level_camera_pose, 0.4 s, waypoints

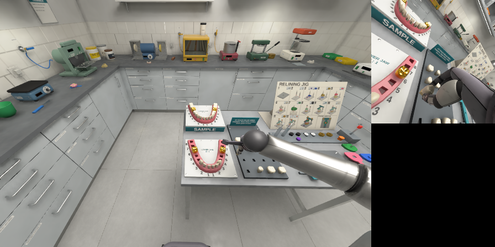R 250 477 343, 0 100 -1, 44 1 90, 9, tips 13 24 104, 13 54 105, 6 37 54, -8 34 49. Base. Camera 567, 0 67 74, 100 0 0
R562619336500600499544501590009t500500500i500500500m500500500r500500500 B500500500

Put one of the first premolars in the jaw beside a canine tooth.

R532619335500600500575500566000t502514496i502486496m500501499r500501499
